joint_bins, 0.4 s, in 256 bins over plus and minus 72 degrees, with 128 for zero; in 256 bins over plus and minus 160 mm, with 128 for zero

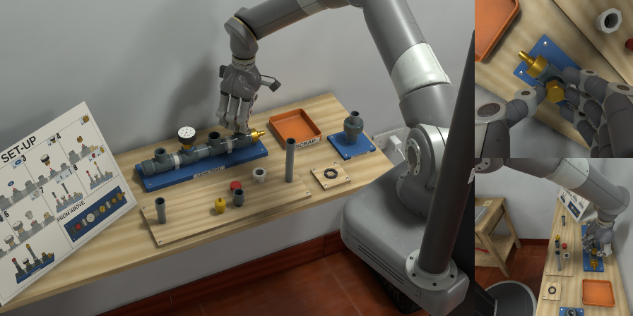R joints 27 63 35 79 -50 60 -115, 694 -35 96, -3 9 -100, -39 92 10, 24, tips 0 -23 176, 30 19 177, 0 25 179, -30 20 178. Torso joints 875. Base. Camera -484 941 1395, 56 -46 -68, -64 -77 -1

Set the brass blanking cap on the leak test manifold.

116 117 105 137 159 108 192 14 128 132 127 128 127 127 128 125 127 128 126 127 127 128 128 128
